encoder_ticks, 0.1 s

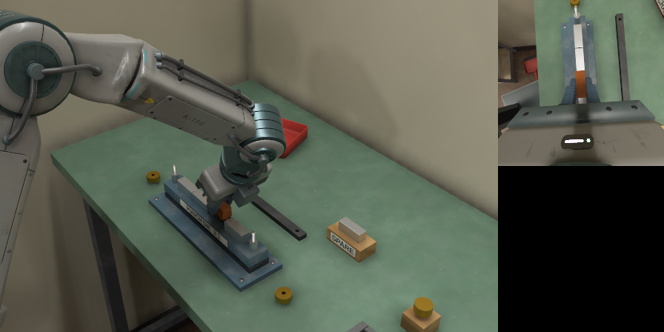R joints -5 26 -23 105 48 60 64, 568 -3 85, 15 48 -87, 95 -31 0, 17. Torso joints 393. Camera -74 -520 730, 67 47 -57, 56 -82 -2
1993,2346,1789,3243,2591,2730,2776,17,393

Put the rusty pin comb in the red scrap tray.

1974,2313,1774,3223,2561,2747,2842,1,393
